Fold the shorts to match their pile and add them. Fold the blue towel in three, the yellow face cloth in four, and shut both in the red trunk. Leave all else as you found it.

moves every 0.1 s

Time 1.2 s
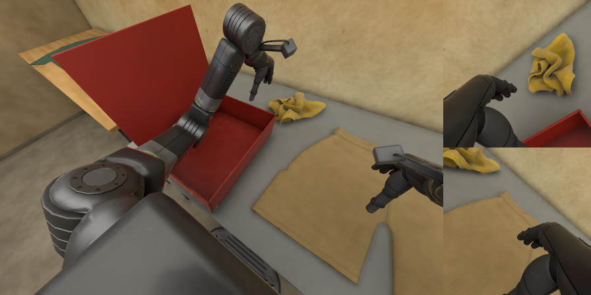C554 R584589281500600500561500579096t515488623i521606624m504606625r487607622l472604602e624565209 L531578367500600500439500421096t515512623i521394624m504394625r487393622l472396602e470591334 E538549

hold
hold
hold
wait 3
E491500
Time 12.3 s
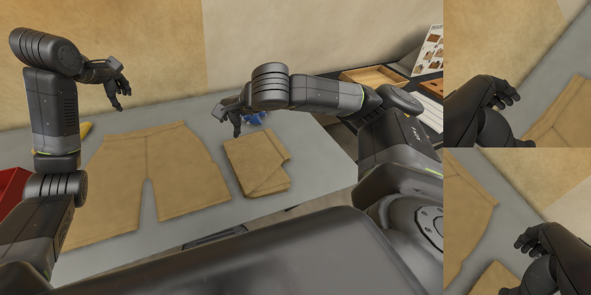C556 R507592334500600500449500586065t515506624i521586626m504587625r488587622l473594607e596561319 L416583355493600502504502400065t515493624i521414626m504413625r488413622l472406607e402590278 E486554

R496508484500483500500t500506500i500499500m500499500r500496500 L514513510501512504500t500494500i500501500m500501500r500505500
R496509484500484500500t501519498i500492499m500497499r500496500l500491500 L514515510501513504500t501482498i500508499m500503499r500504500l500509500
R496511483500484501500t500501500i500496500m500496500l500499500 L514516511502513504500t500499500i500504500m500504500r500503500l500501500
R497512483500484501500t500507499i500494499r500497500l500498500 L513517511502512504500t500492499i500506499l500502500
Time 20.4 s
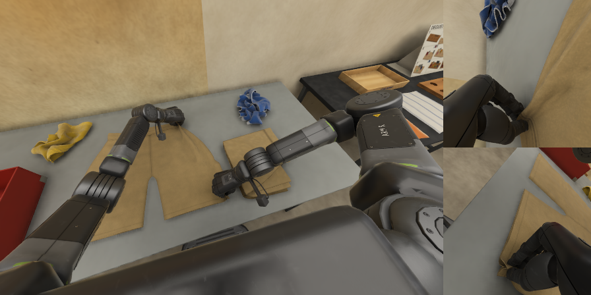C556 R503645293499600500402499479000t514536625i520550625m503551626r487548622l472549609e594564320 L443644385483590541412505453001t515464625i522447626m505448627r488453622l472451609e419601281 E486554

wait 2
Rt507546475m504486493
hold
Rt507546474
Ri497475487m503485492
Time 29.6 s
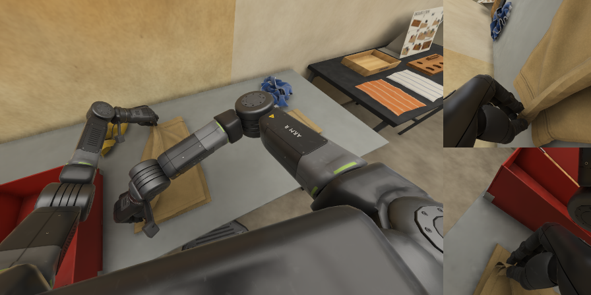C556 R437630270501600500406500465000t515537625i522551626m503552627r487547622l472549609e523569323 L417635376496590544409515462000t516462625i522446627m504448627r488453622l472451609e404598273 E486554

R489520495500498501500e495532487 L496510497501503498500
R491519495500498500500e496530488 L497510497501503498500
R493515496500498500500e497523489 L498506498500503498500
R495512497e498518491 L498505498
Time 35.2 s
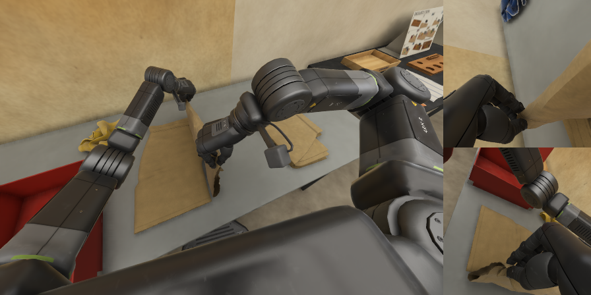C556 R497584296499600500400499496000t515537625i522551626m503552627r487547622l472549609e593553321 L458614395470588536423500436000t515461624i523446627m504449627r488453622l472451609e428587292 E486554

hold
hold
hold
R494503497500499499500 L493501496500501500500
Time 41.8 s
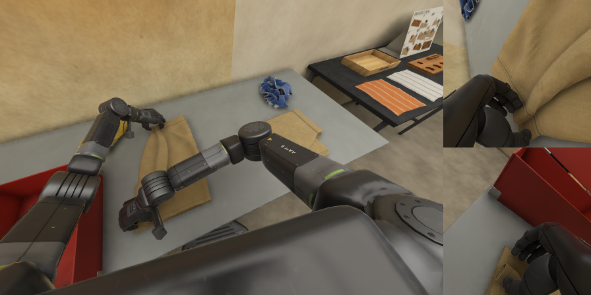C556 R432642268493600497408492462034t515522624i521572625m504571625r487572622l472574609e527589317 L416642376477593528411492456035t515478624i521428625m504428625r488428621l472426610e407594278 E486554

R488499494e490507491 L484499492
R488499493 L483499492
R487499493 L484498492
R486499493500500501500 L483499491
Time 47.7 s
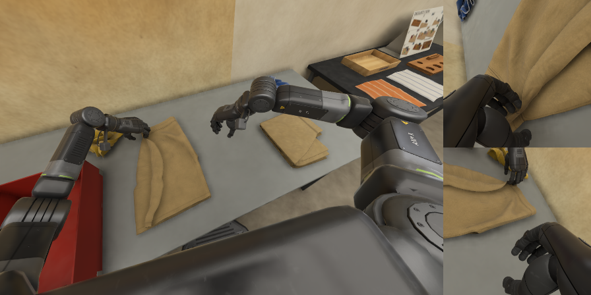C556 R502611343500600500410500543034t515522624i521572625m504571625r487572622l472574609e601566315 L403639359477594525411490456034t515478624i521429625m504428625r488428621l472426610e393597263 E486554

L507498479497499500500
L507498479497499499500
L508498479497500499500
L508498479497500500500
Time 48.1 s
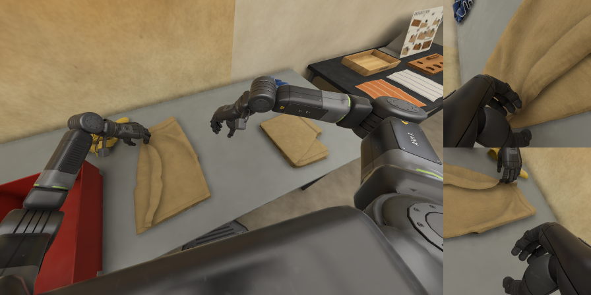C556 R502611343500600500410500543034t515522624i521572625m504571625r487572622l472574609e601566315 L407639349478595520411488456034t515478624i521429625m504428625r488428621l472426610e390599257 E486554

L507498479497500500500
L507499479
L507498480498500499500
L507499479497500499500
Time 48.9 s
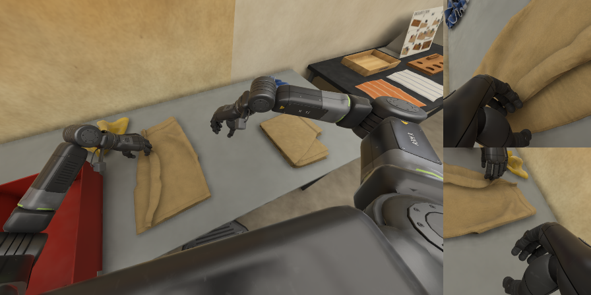C556 R502611343500600500410500543034t515522624i521572625m504571625r487572622l472574609e601566315 L412639333478597514411486457034t515478624i521429625m504428625r488428621l472426610e386600245 E486554

L504499490499500499500
L502499494
hold
hold
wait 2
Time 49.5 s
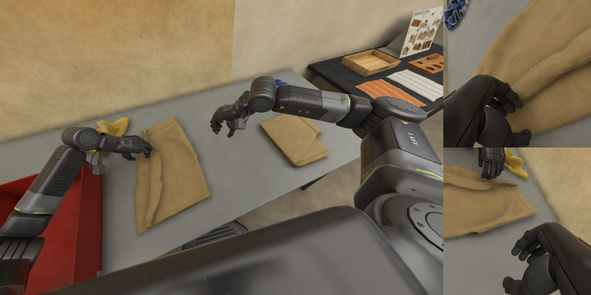C556 R502611343500600500410500543034t515522624i521572625m504571625r487572622l472574609e601566315 L413639331479597513411487457034t515478624i521429625m504428625r488428621l472426610e385601243 E486554

hold
L506496496499500500500t500496500i500504500m500504500r500504500l500504500
L512493492498500499500
L518491488498501497500t500496500i500504500m500504500r500504500l500504500
L522492486497502497500t499500500i500499500m500499500r500503500
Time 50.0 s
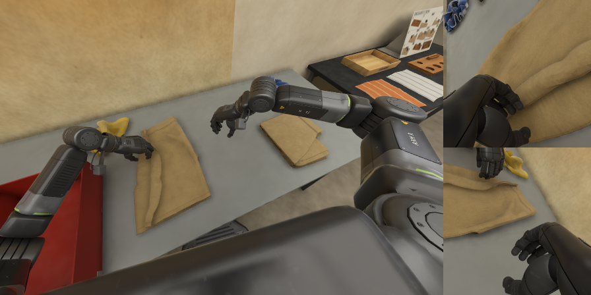C556 R502611343500600500410500543034t515522624i521572625m504571625r487572622l472574609e601566315 L417637328481597512410487457027t515474624i521433625m504432625r488432621l472430610e385601242 E486554

L525494486497502496500t500492498i500504499m500502499l500502500
L526497486497501496500t500499500i500501500m500502500
L527501485496501496500t501495499i500503500m500501500
L528504485496501496500t501486496i500507498m500504499
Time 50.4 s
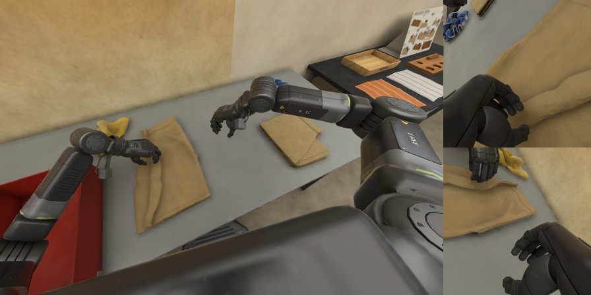C556 R502611343500600500410500543034t515522624i521572625m504571625r487572622l472574609e601566315 L428636322486599507409490460022t515471623i521435625m504433625r488434621l472432610e386603242 E486554

L522509489497501496500t500500501i501500500m500500501
L514513493498501497500t500494499i500504499m500503500
L505514497t499509503i500496502m500499501
L501513498i500497501
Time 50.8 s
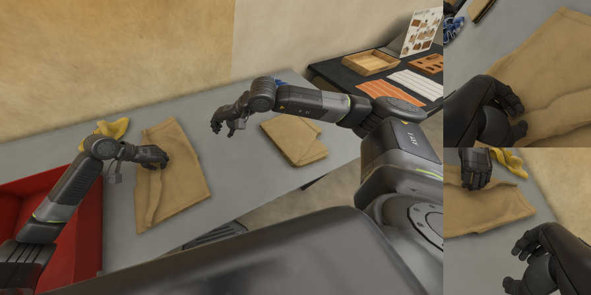C556 R502611343500600500410500543034t515522624i521572625m504571625r487572622l472574609e601566315 L435641319490599504408493461013t515465623i521438624m504435625r488434621l472432610e388605241 E486554

L500508499
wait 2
Lt500501500
hold
Lt500496500i500502500m500503500r500502500l500504500
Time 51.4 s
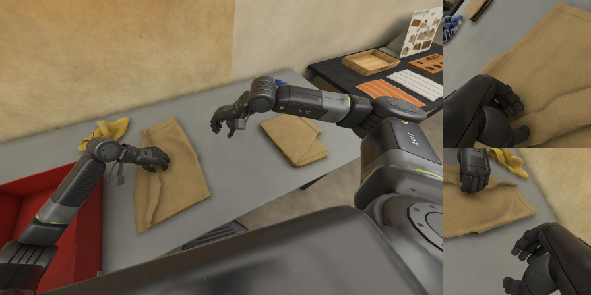C556 R502611343500600500410500543034t515522624i521572625m504571625r487572622l472574609e601566315 L435643319490599504408493461022t515472625i521434625m504434625r488434621l472432610e389606240 E486554

L500500500t500494500i500505500m500505500r500504500l500506500
L499501499m500505500r500504500l500506500
Lt500495500i500505500m500505500r500504500l500506500
L498500498t500495500i500505500m500505500r500504500l500506500
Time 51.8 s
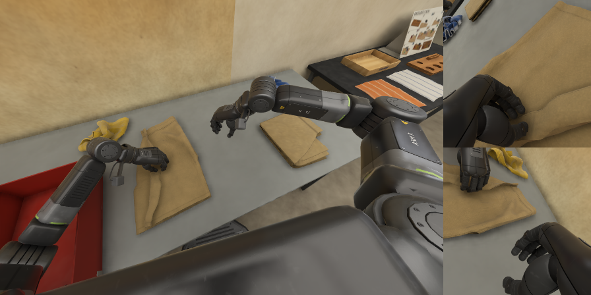C556 R502611343500600500410500543034t515522624i521572625m504571625r487572622l472574609e601566315 L434643319490599504408493461010t515465625i521440625m504441625r488439621l472440610e389606240 E486554

Lt500495500i500505500m500505500r500504500l501506500
L498500499t500495500i500505500m500505500r500505500l501507499
L498500499t500494500i500506500m500505500r500505500l500506499
L498499498t500494500i500506500m500506500r500505500l500506500
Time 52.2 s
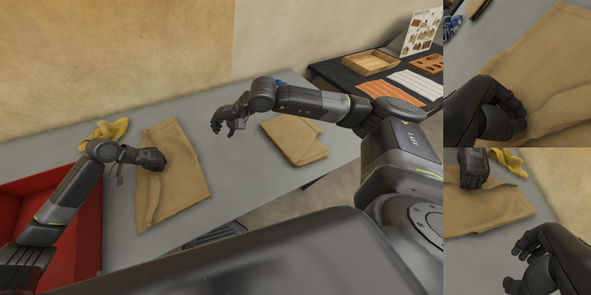C556 R502611343500600500410500543034t515522624i521572625m504571625r487572622l472574609e601566315 L434644319490599504408493461000t515460625i521445626m504446626r488444621l472447609e388606239 E486554

L498499498t500493499i500507499m500506499r500505500
L498499498i500507498m500506499r500505500
L498500499t502484494i499510496m500504498r500506500
Lt504469485i497518492m501508495
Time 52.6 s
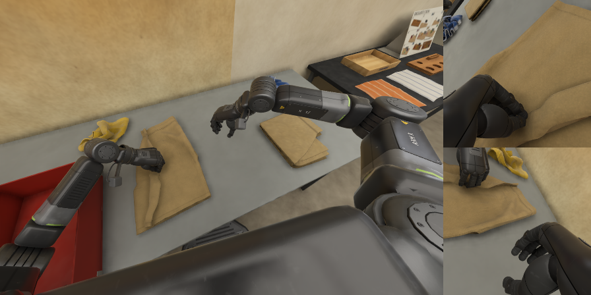C556 R502611343500600500410500543034t515522624i521572625m504571625r487572622l472574609e601566315 L433644318490599504408493461000t514455624i522450626m504451625r488451622l472451610e388606239 E486554

Lt507459475i497523488m501510493
Lt507462477i496523488
hold
Lt507468479m503511494
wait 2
Lt508469480
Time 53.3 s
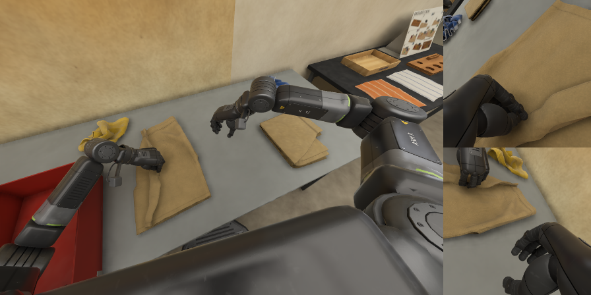C556 R502611343500600500410500543034t515522624i521572625m504571625r487572622l472574609e601566315 L433644318490599504408493461000t513447621i522451625m502451624r488453622l472451610e388606239 E486554

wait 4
L498495498
L496491497m503510495
L494489497
L494490497
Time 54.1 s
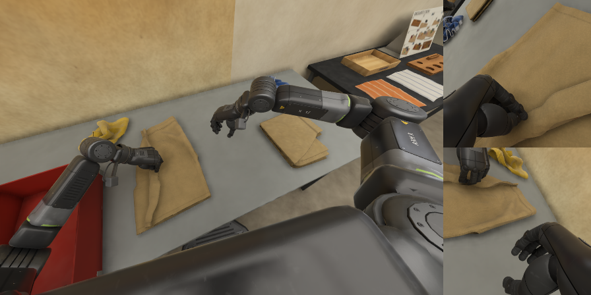C556 R502611343500600500410500543034t515522624i521572625m504571625r487572622l472574609e601566315 L432642318490599504408493461000t513447621i522451625m502451625r488453622l472451610e387604238 E486554

L494490497
L495491497
L497494498
L499497499t503502501i499502499m502501500r500498500l500499500
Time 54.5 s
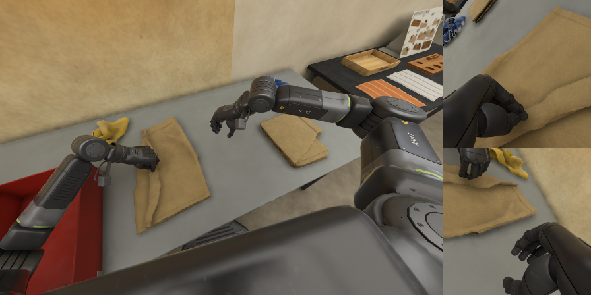C556 R502611343500600500410500543034t515522624i521572625m504571625r487572622l472574609e601566315 L429638317490599504408493461000t513447621i522451625m502451625r488453621l472451610e385603237 E486554

Lt502504501i500501500m502500500r500496500l500496500
Lt501505500i500501500
Li500503499
Li500503499
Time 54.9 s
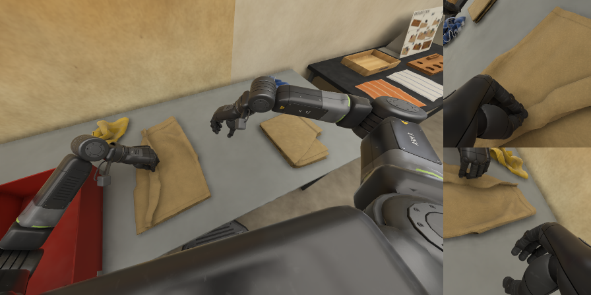C556 R502611343500600500410500543034t515522624i521572625m504571625r487572622l472574609e601566315 L429638317490599504408493461000t514451622i523449626m504451625r488449621l472447609e385603238 E486554

Lt499504501i500501500m500499501
Lt499503500
Lt499503500i500499500m499498501
hold
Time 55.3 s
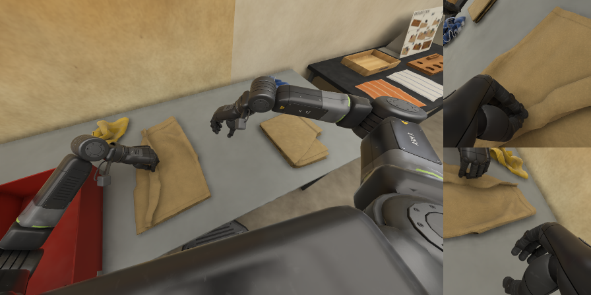C556 R502611343500600500410500543034t515522624i521572625m504571625r487572622l472574609e601566315 L429638317490599504408493461000t514453621i523449626m503451625r488449622l472447610e385603238 E486554

Rt500502500i500499500m500498500r500498500l500498500 Li501500500
R491500497500499500500t500505500i500495500m500495500r500494500l500494500 L499497499499500500500t498509501i502495501m499492502r499494501l499495501
R479501494500497500500t500505500m500495500 L497495500499500501500t498524503i502482504m499477504r499481502l498483502
R468505492500495500500t500504500i500495500m500495500r500496500l500496500 L495493500499500502500t498536502i502469503m499472502r500470500l499473500
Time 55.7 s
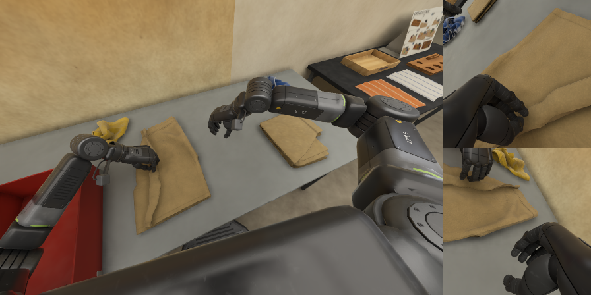C556 R498611342500600500409500541026t515526624i521568625m504567625r487567622l472569609e597567317 L429637317490599503408492461004t512462622i525442628m502442627r487442623l471441611e385602238 E486554

R462508490500494500500i500499500m500499500 L495493500498500503500t500530500i499474500m500477499r501478499l500477499
R460512489500494500500t501511498i500494499m500497499 L495493500498500503500t501518500i498483499m501486498
R462514490501494500500t500502500i500499500m500499500 L496494500498500503500t501507500i497490498m501492499r500494499l502492499
R466517491501493500500t500506498i500496499m500497499 L497495500498500503500i498497498m501496499
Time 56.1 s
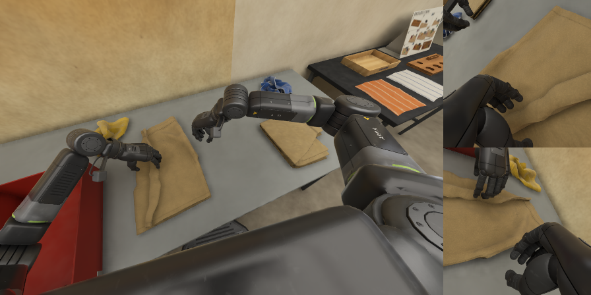C556 R484615338500600500406500534017t516532623i521564625m504565625r487566622l472568609e583571323 L427635317486599501409488461058t513490623i524416628m502419626r488420622l471418610e384601240 E486554

R469518492500493500500t499496501i500501500m500501500 L498497500498500503500t501499500
R472520493500494501500 L498497500498500503500i499502498
R475522494500494501500i500502501 L499498499498500503500t501499501i499502499m501500500
R478523495500494500500 L500499500498499503500
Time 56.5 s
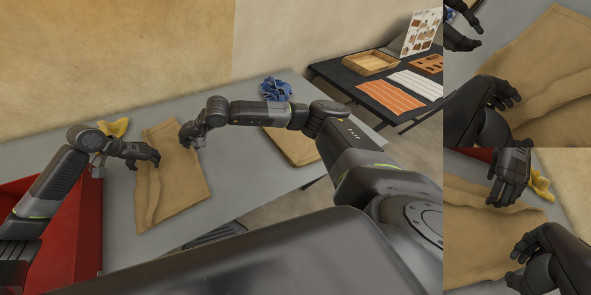C556 R470625335500600500403500524020t515530624i521564625m504565625r487566622l472568609e572576325 L425634317482598497409482462059t514490624i522416626m503417626r487417621l473414609e384600242 E486554

R482524496501494500500 L500500500498500503500t501499501
R485525496 L501505499
R488526497 L501511499
R492524498 L501513499t501500500
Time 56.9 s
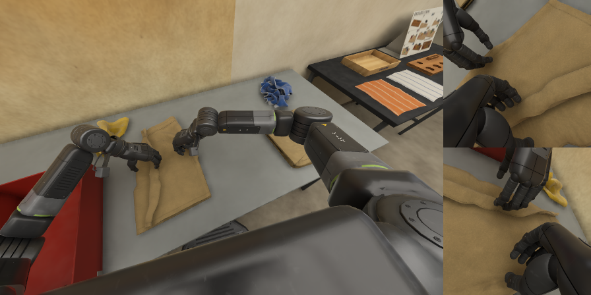C556 R463635334500600500402500519020t515529624i521565626m504565625r487566622l472568609e564582325 L425635317479598495410479462058t514489624i522417626m504417626r487417621l473414609e385600243 E486554

R495519499e493505499 L501512499
R498511500e496499501 L501507499
hold
hold
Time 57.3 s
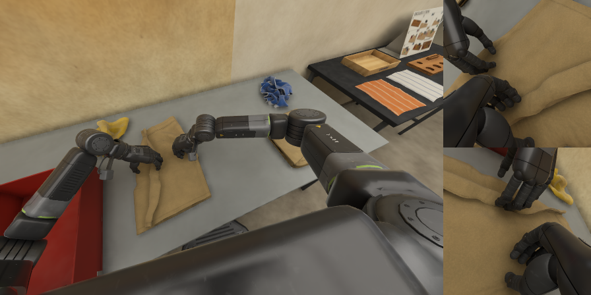C556 R461642334500600500402500519020t515529624i521565626m504565625r487566622l472568609e562583325 L425640317479598496410479462058t515489624i522417626m504417626r487417621l473414609e386601242 E486554

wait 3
R502499499
hold
R502499500
hold
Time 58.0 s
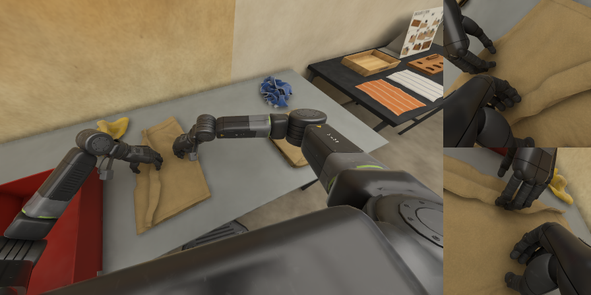C556 R461642334500600500402500519020t515529624i521565626m504565625r487566622l472568609e563583325 L425640317479598496410479462058t515489624i522417626m504417626r487417621l473414609e386601242 E486554

hold
R501502499 L502501500
R501505499e499497501 L502504500
R501507499e498493503 L502506499
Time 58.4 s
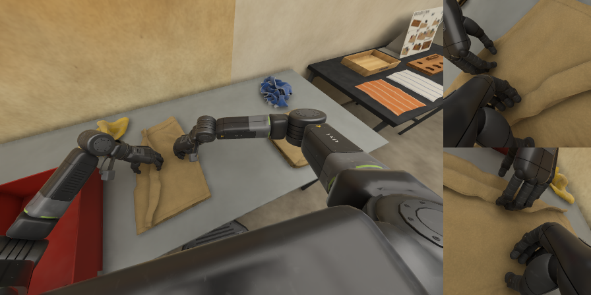C556 R461644334500600500402500519020t515529624i521565626m504565625r487566622l472568609e562583325 L425641317479598496410479462058t515489624i522417626m504417626r487417621l473414609e386602242 E486554

R501506499e498494503 L502505499
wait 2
Rm500500501 L501500500i499499500
Li499499499
Rt501500500 L500500499
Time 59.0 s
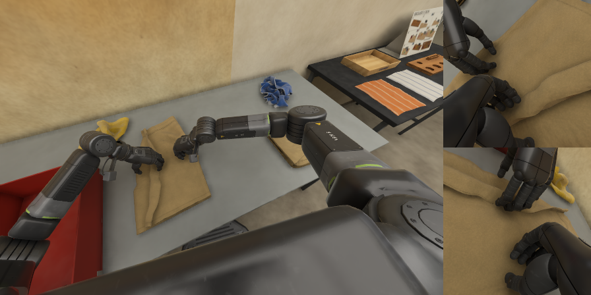C556 R461644334500600501402500519020t515529624i521564625m504564625r487566622l472568609e562581326 L426642317479598496410479462057t515489624i521418625m504417625r487417621l473414609e386602242 E486554

L496500498
L492500496m500499500
Ri500501500m501501500 L488500494
L486500493
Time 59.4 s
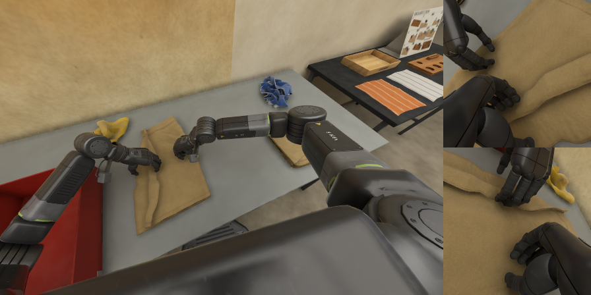C556 R461644334500600501402500519020t515529624i521564625m504565625r487566622l472568609e562581326 L422642316480598496410480462058t515489624i521416625m504416625r487417621l473414609e385601240 E486554

L484500492m500501500
L484500492i501501501
L487500494
Ri501501500 L491500495m500502500
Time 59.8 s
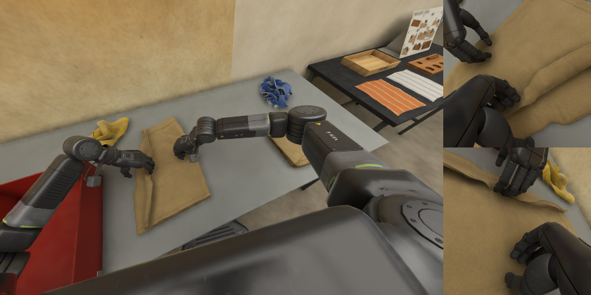C556 R461644334500600501402500519021t515529624i521565625m505565625r487566622l472568609e562581326 L416642313480598496410480462059t515489624i521415626m504416625r487417621l473414609e382599236 E486554

Rm499501501 L495501497
Li500502500
Li500502500
hold
Ri499500501 Li500502500
L499501499
Rt501500501 L495501497i500503500
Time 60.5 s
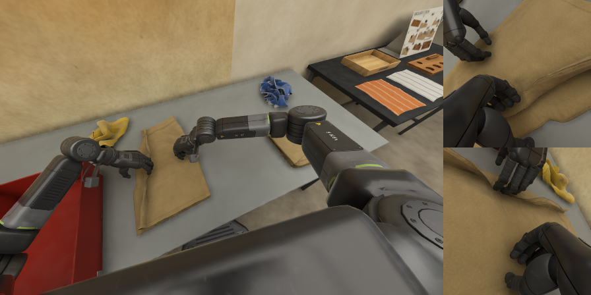C556 R461644334500600501402500519021t515529624i521565626m504565625r487566622l472568609e562581326 L415642313480598496410480462058t515489624i521417626m504417625r487417621l473414609e381599236 E486554

L491501495
L487501494
L484501493
Ri500500499 L482501492
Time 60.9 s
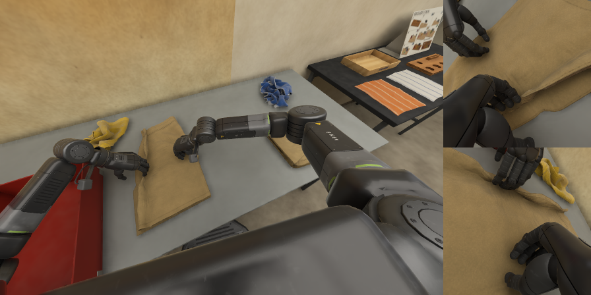C556 R461644334500600501402499519020t515529625i521565626m504565626r487566622l472568609e562580326 L411642311480598496410480462057t515489624i521418626m504417625r487417621l473414609e379597233 E486554

R501503500 L482501491i500501500m501501500
Rt502499499m501500500 L482500491
L484497492m500499500
Rt502500499 L488495494i500499500
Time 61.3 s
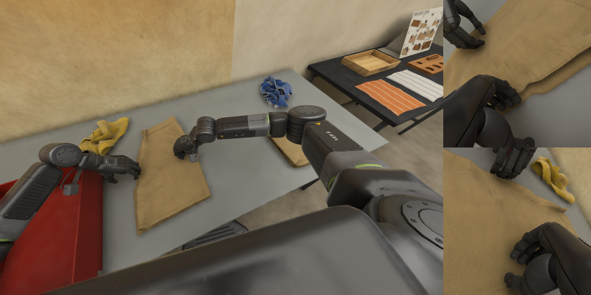C556 R461644334500600501402500519021t515528624i521564625m504564625r487566622l472568609e562580326 L403642307479598496410479462056t515489624i521419626m505418625r487417621l473414609e377594228 E486554

L492492496
R502502499t501500500i500501500r500498500l501498500 L496488498
Rt500505499i500499500m500499500r500494500l501494500 L498485499i500499500
Rt500509498i500497499m500498499 L500484500
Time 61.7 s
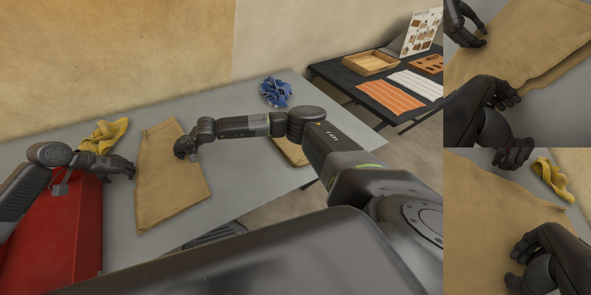C556 R461644334500600501402500519020t515529624i521564625m505564625r487564622l473566609e562580326 L401638306479598496410479462057t515489624i521418626m504417625r487417621l473414609e375591227 E486554

Rt501513497i500495499m500497499 L500487500
Rt501509498 L501492499
Rt500504499r500499500l500499500
Rt499498501i500499500r500499500l500498500
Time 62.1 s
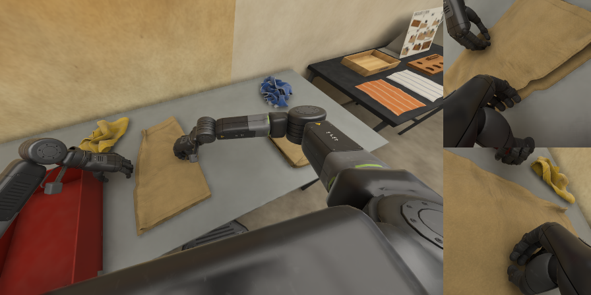C556 R461644334500600501402500519007t516539622i521561624m505561624r487559622l473561609e562581326 L401635306479598496410479462057t515489624i521417626m504417625r487417621l473414609e375590227 E486554

Rt499496502i500500501r500498500
Rt499495502i500501501m499500501
Rl500499500
Rm500499501r500498500l500498500
L502499501
Rt500497501
hold
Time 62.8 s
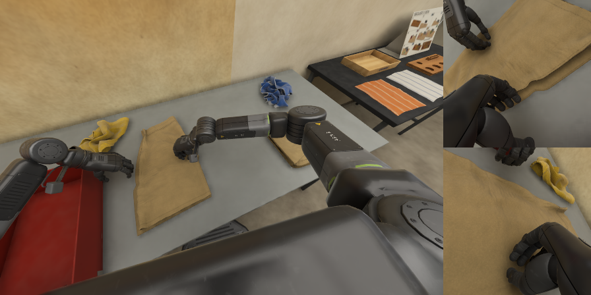C556 R461644334500600501402499519010t515536623i521561625m504561625r487557622l473558609e562581326 L401635306479598496410479462057t515489624i521417626m504417625r487417621l473414609e375590227 E486554

hold
R503497499t500496500i500502500m500501500r500501500l500501500 L505489505500496499500t500495500i500505500m500505500r500505500l500504500
R503491500t500491501i500507501m500507501r500509500l499509501 L509478512500493497500
R504484501499502500500t500485501i500512501m500513500r500517500l499513501 L514469520501491496500t500495500i500505500m500505500r500505500l500504500
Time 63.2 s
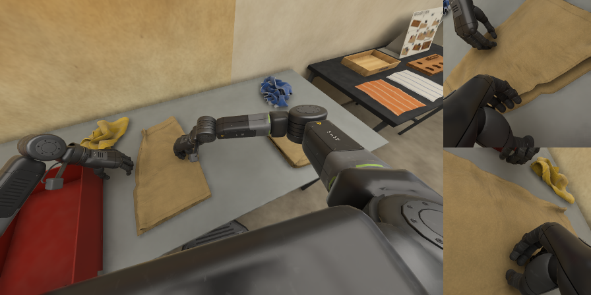C556 R462643334500600500402500519013t515533624i521562625m504561625r487557622l473559609e563580326 L402632308481598495411480459053t515487624i521420626m504420625r487419621l473417610e375590230 E486554

R505479501t500486501i500512501m500514500r500514500l500514500 L516466524501489496500m500501500r500503500l500504500
R506477502500502500500i500508500r500511500l501510500 L518467526502487495500t501487498i500507499m500504499
R507477502500503500500m500504500r500506500l501508499 L518472526502487495500t500499500i500501500m500501500
R508478503500504500500 L518481527502488495500t500491498i500505499m500504499
